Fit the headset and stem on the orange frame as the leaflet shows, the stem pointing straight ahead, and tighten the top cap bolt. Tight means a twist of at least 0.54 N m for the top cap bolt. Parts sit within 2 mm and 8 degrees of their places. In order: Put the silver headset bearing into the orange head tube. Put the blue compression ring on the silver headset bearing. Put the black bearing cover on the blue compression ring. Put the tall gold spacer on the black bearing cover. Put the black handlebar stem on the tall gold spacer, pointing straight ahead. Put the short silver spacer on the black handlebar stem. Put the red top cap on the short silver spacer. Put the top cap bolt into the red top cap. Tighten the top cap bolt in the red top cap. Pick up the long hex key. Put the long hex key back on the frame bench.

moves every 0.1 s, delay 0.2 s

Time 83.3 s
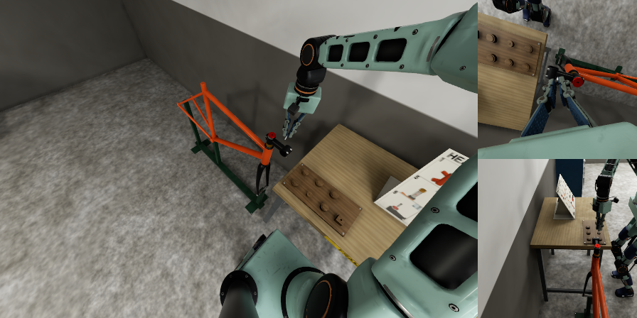C558 R548618358500600499403500525009e573519278

R485514520501484500500
R493519509501488501500
R500516502
R501509500
R500504500500500500500
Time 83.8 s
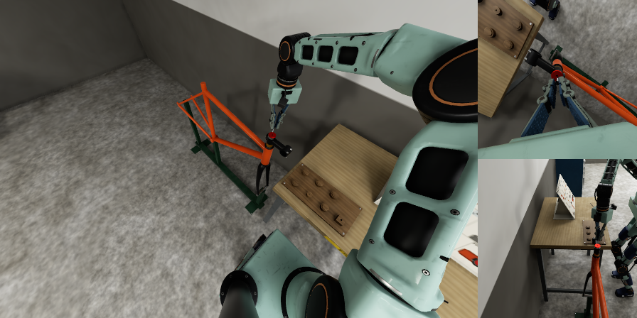C558 R539623371500600499400500496009e570530292

hold
hold
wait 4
R501501500
R501502500
R502504500
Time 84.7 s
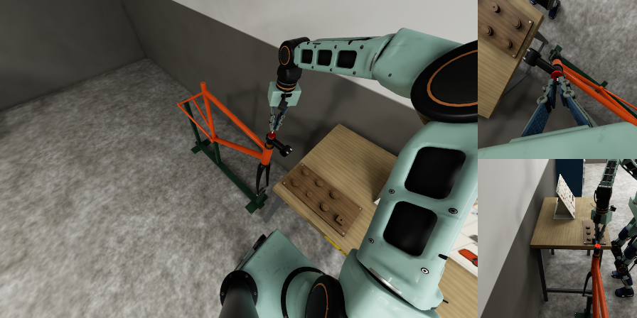C558 R539625371500600500400500495009e570531293

R502504500
R502505500
R501505500
R500505500
R499505500
